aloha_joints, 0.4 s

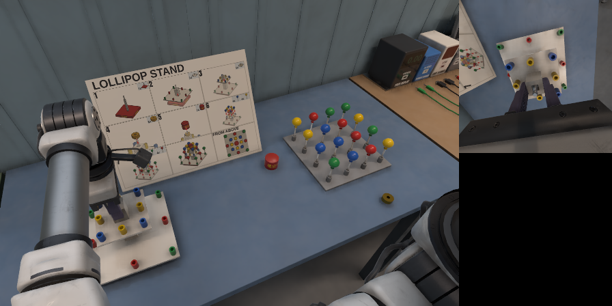R joints -76 96 85 96 84 94 86, 708 247 141, 1 0 -100, -96 28 -1, 30. Torso joints 614. Base. Camera 299 259 636, 56 -42 -72, -61 -79 -2
[-1.334, 1.670, 1.482, 1.684, 1.467, 1.640, 1.493, 0.27, 0.614, 0.000, 0.000, 0.000]

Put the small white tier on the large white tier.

[-1.337, 1.660, 1.496, 1.689, 1.481, 1.626, 1.483, 0.40, 0.614, 0.000, 0.000, 0.000]
